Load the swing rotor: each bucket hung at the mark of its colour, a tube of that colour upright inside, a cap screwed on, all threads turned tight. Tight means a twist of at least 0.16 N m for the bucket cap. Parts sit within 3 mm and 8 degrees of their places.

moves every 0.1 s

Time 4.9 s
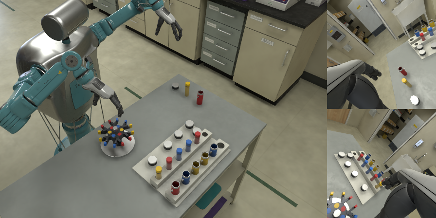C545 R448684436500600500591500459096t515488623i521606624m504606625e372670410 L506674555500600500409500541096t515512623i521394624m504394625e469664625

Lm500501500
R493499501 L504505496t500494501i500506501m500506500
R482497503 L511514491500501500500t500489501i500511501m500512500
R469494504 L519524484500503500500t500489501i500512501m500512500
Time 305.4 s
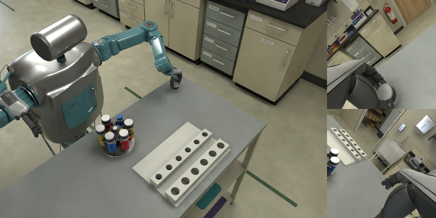C545 R386675405500600500582500443096t515488623i521606624m504606625e326674381 L518746548500600500444500417032t515477624i521430625m504431625e481690595

L490484487501499500500
L481481476501498501500e513486481
L474481465500497501500e518474469
L470480460500496500500t502480495i499513497e518466462
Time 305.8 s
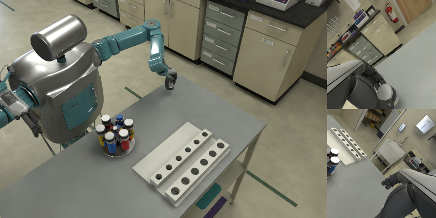C545 R386675406500600500582500443096t515488623i521606624m504606625e326674381 L509739536500600500447500415032t515478624i521430625m504431625e486685587

L469479460500496500500t502478494i499514496m500507498e516466458
L467480459500496501500t503476494i499516496m500508498e511465453
L467481458500496501500t502477494e506461449
L468481457500496501500i499515496e498455446
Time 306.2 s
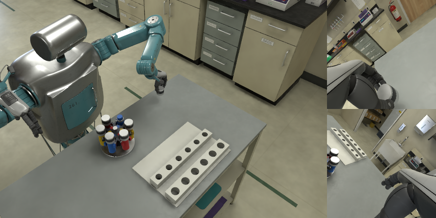C545 R386675405500600500582500443096t515488623i521606624m504606625e326674381 L496730519500600500452500412032t515477624i521430625m503431625e491669568

L467480458500495501500t502479494e490453446
L467480459500495501500t502480495i499514497m501507498e479449444
L467481458500496501500t502481495i500513497m501506498e467446444
L467482457499496500500t501482496e460452446
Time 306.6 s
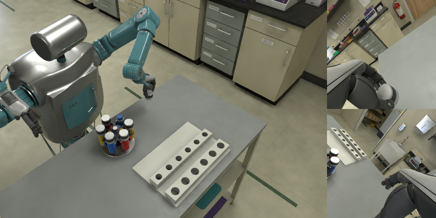C545 R386675405500600500582500443096t515488623i521606624m504606625e326674381 L482722501500600501458501409032t516477624i521430625m504431625e483648544

L467482457499496500500t501483496i500512497e461465451
L467483457499496501500t501484496e463477455
L467484457500496501500i499511497e465485458
L467485457500496501500m500505498e466491460
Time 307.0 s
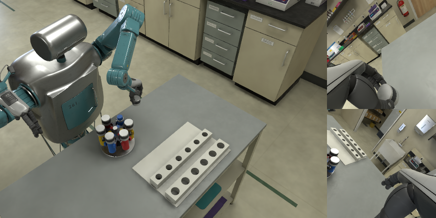C545 R386675405500600500582500443096t515488623i521606624m504606625e326674381 L468715483500600501463501407032t515478624i521430625m504431625e466636524

L467486457499496500500e467496462
L468489459499497500500e469501464
L471493463500497501500t501482495i499512497m501506498e471504467
L478501471500497501500t501481495e477506474
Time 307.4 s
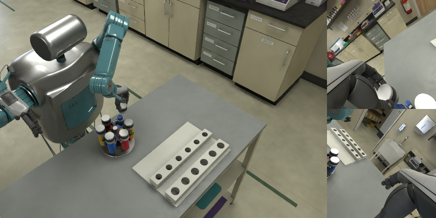C545 R385675405500600500582500443096t515488623i521606624m504606625e326674381 L455711466499600501468501405032t515478624i521430625m504431625e453636508

L485507481499498500500i499513497e484507481
L493506491t501483496i499511497e492504491
Lt501486497i499509498m500505499
L500500500
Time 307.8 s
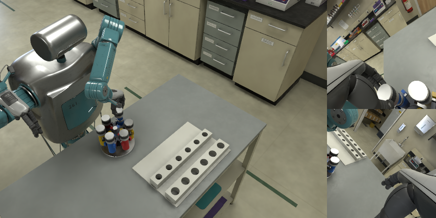C545 R386675405500600500582500443096t515488623i521606624m504606625e326674381 L452713462500600500469500405032t515478624i521430625m504431625e448638503

hold
hold
L501502500
L502505501501500500500
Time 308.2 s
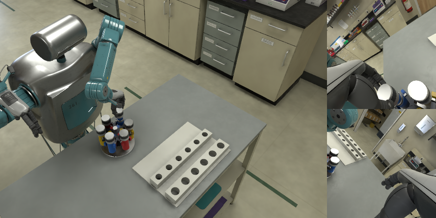C545 R385675405500600500582500443096t515488623i521606624m504606625e326674381 L452714462500600500469500405032t515478624i521430625m504431625e448638503

L501509501
L500511500
L500511500e498503495
L500510500e497502496
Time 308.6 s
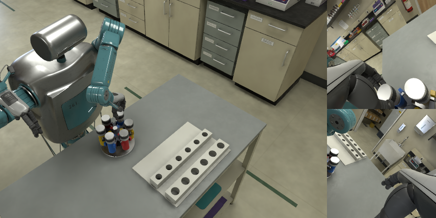C545 R386675405500600500582500443096t515488623i521606624m504606625e326674381 L453718462500600501469501405032t515478624i521430625m504431625e449640501

L500508500e498502496
L500506500e499502497
L500503500
hold
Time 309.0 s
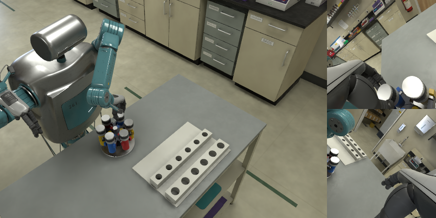C545 R386675405500600500582500443096t515488623i521606624m504606625e326674381 L453720462500600501469501405032t515478624i521430625m504431625e448640500

hold
L500501500500512500500e509502502
L500501500501525500500e520506506
L500501500500538501500t500486497e531511509
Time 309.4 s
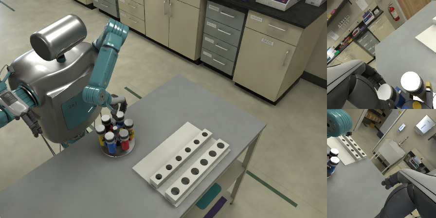C545 R385675405500600500582500443096t515488623i521606624m504606625e326674381 L453720462500600502447501415032t516478624i521430625m504431625e452641501

L500501500500548501500t500484496i500511497e541519512
L500501500499554500500t500482496i500513497m501506498e539519515
L500501499499556500500t500481495e526505521
L499500499500557500500t500480495m501507498
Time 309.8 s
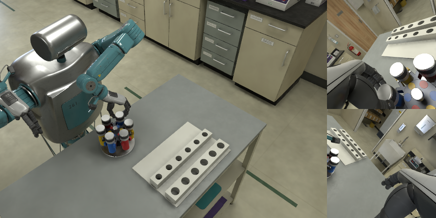C545 R386675405500600500583500444096t515488623i521606624m504606625e326674381 L453720462500600501402501478032t515478624i521430625m504431625e466646508

L499500500500558500500
L500501500500558501500
L500501500500557501500
L500500501499557500500
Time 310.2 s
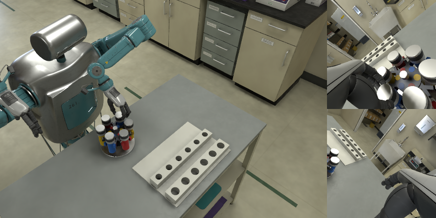C545 R385675405500600500583500444096t515488623i521606624m504606625e326674381 L452720462501600501419500559032t515478624i521430625m505431625e478649524

L500501501499557500500
L500501501500555500500e526527550
L500501501500553500500t501482496m500506498
L500501500500549501500
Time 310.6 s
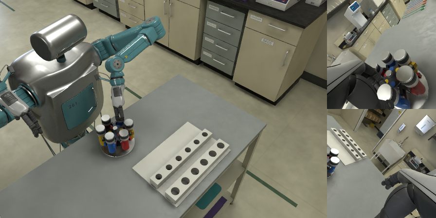C545 R385675405500600500583500443096t515488623i521606624m504606625e326674381 L452720462501600499486501599032t515478624i521430625m504431625e490660545

L500501500500545501500
L500501500500543500500
L500500500500544500500e512541496
L501501500500546500500e513556485
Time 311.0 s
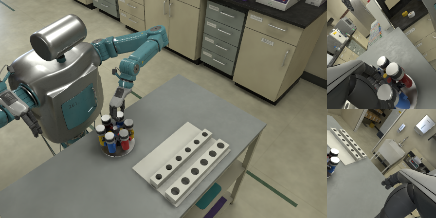C545 R385675405500600500582500443096t515488623i521606624m504606625e326674381 L452720462500600499548501588032t515478624i521430625m504431625e494673549

L501501500500549500500
L501501500500554500500
L500501500500555500500
L500501500500554499500
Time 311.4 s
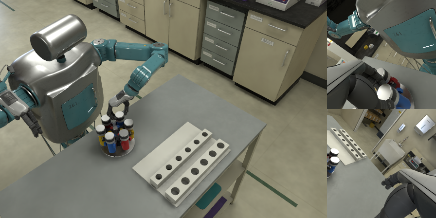C545 R385675405500600500582500443096t515488623i521606624m504606625e326674381 L452720462498600498596502530032t516478624i521430625m504431625e496688536

L500501500500547499500
L500501500501537499500t500484496i499511497e489496466
L500501500501523499500t500492499i499505499m500503499
L500500500501510499500t500501500i501500500m500499500
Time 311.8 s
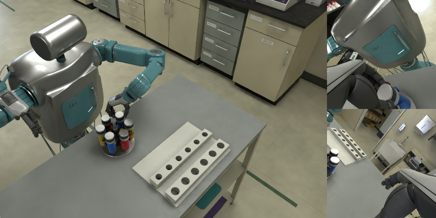C545 R385675405500600500582500443096t515488623i521606624m504606625e326674381 L452720462498600499599502484033t516479624i521430625m504431625e492688522

Li500499500
Lt500501500i500498500m500498500
Lt500502500i500498500m500498500
Lt500503500i500497500m500497500
Li500498500
Lt499500500m500497500
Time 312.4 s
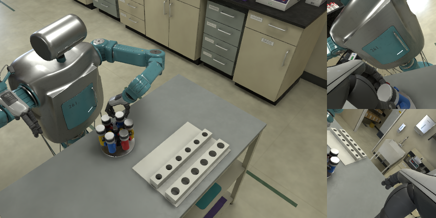C545 R386675405500600500582500443096t515488623i521606624m504606625e326674381 L452720462498600500599502483040t516482624i521426626m504427625e492688521

Lt500499500
hold
Lm500498500
hold
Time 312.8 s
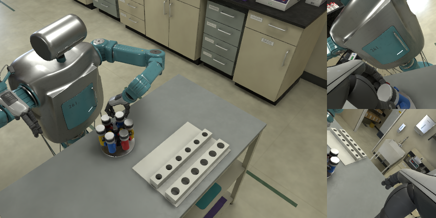C545 R386675405500600500582500443096t515488623i521606624m504606625e326674381 L452720462498600500599502484041t516481624i521426626m504425625e492688521

hold
L500499500500494500500
L500495500500484500500
L500494500500470499500e509493528
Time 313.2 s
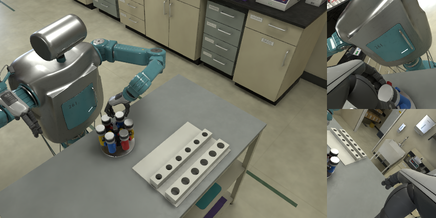C545 R386675405500600500582500443096t515488623i521606624m504606625e326674381 L452719462499600500600501500041t516481624i521426626m504424625e493688524

L500494500500457499500e510488538
L500496500500448500500m500501500e509487546
L500498500499444500500e505483545
L499500501499446501500
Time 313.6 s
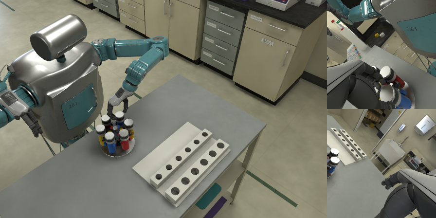C545 R386675406500600500583500443096t515488623i521606624m504606625e326674381 L452718462501600500573500569041t516481624i521426626m504425625e496682541

L499499500499450501500e497471531
L500499500500453501500
L500499500500454500500
L499500500500454500500e491470497
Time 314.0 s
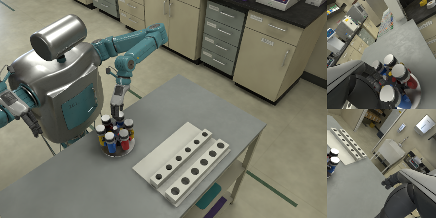C545 R385675405500600500582500443096t515488623i521606624m504606625e326674381 L452718462501600500512500599041t516481624i521426626m504425625e494670549

L499500500499453500500e487466486
L500500499499452500500e484466475
L500499499500449500500
L500500499500445501500e474468454
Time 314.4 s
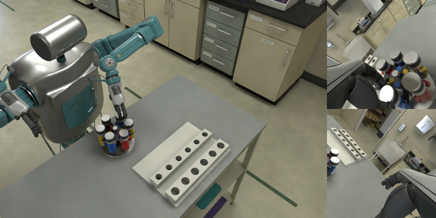C545 R385675406500600500582500443096t515488623i521606624m504606625e326674381 L452718462501600500443500582041t516481624i521426626m504425625e487656539

L500500499500443500500
L500499500500442500500
L500500500501442500500e466485453
L500500500501442500500
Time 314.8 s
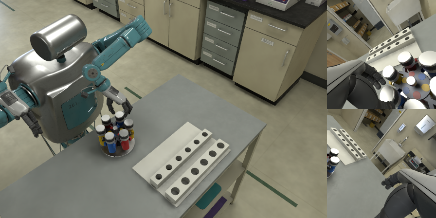C545 R386675405500600500582500443096t515488623i521606624m504606625e326674381 L453718462500600500401500512041t516481624i521426626m504425625e474646519

L499500500501444499500
L499502501501448500500
L499504500500456500500t500496500i500505500m500504500e496518476
L500506500500469500500t500495500i500506500m500505500e506525482
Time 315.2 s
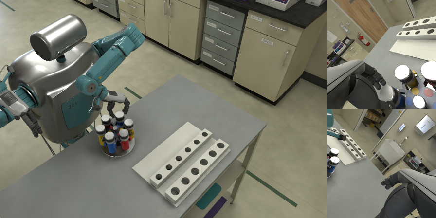C545 R385675405500600500582500443096t515488623i521606624m504606625e326674381 L452719462500600501417501445037t516479624i521428626m504427625e467649506

L500507500501481500500i500506500m500505500e507520489
Li500503500m500500499e504511495
L499502500500502500500t501486497i499509498m500503499
L499501500500515500500t503475493i499515495m500506498
